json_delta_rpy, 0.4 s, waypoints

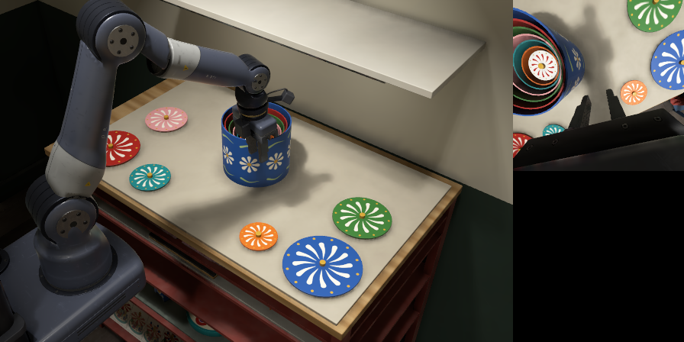R 508 -133 172, 11 -2 -99, -25 -97 -1, 31. Base. Camera -368 -825 1038, 60 48 -64, 62 -78 0

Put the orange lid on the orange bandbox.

{"arm": {"position": {"x": -96.8, "y": -81.0, "z": -102.6}, "rotation": {"roll": -0.3, "pitch": 0.6, "yaw": -8.3}}, "base": {"forward": 0.0, "left": 0.1, "turn_left": 0.0}}
